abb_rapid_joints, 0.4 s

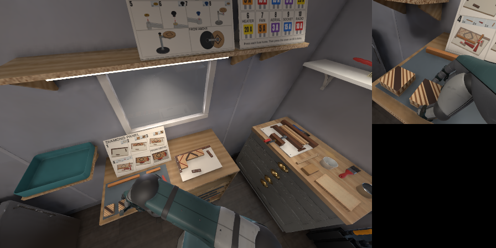R joints -80 74 93 -35 52, 131 620 31, -41 43 -81, 75 66 -3, 33, tips 15 13 124, 15 79 126, 6 43 71. Torso joints 838. Base. Camera 20 191 942, 69 15 -70, 21 -98 0
MoveAbsJ [-80.1,73.6,93.1,-35.0,52.1], vmax, fine, tool0;
g_MoveTo 33.0;
Set_thumb [15.2,13.5,124.4];
Set_index [15.2,79.4,125.7];
Set_middle [6.3,43.5,71.5];
Set_torso [837.7];
Set_base [0.0,0.0,0.0];

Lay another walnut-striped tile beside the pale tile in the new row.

MoveAbsJ [-80.2,72.6,93.9,-34.8,52.1], vmax, fine, tool0;
g_MoveTo 18.1;
Set_thumb [15.2,26.3,122.4];
Set_index [15.9,66.4,123.6];
Set_middle [6.4,43.5,66.4];
